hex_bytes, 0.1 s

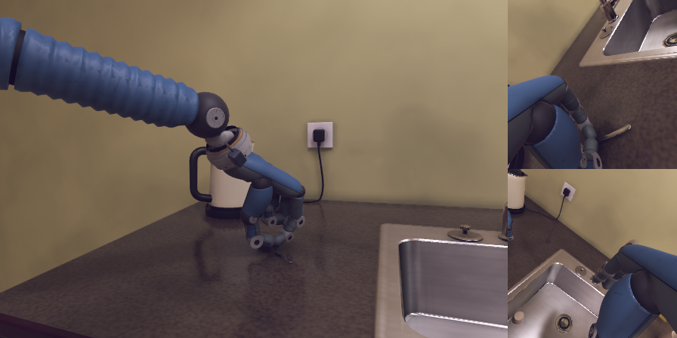R 392 -17 375, 0 100 0, 25 0 97, 154, tips 26 -17 196, 37 167 198, 7 168 200, -22 168 194. L 29 267 696, -7 99 12, -85 0 -53, 0, tips 30 -63 176, 34 -83 178, 11 -70 111, -19 -66 99. Camera 279, -1 14 99, 100 4 0

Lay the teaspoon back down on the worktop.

80080080080080080000080080080080080080080080080080080080080C8057FA800800800FF6800800800800800800800800800800800800
